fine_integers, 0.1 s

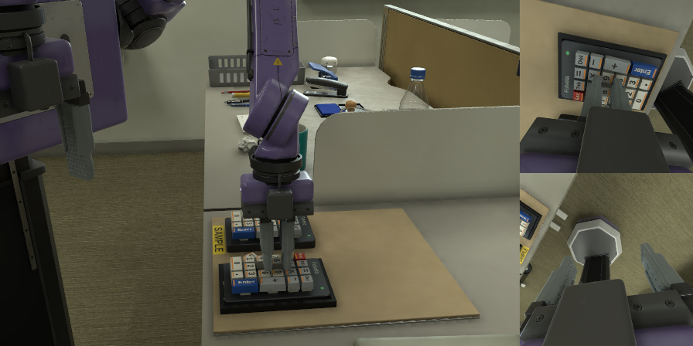R 387 -175 271, 0 0 -100, 0 -100 0, 94. L 456 123 56, 8 -9 -99, -76 -64 0, 16. Base. Camera 794 -404 466, -52 75 -40, 82 57 -1
38667,-17453,27069,-31401,-19,-18,9400,45647,12323,5636,28011,-13017,1634,1582,0,0,0

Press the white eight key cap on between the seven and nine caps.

38649,-17465,27050,-31402,-20,-17,9400,45655,12318,5385,28016,-13017,1655,1466,18,-2,2
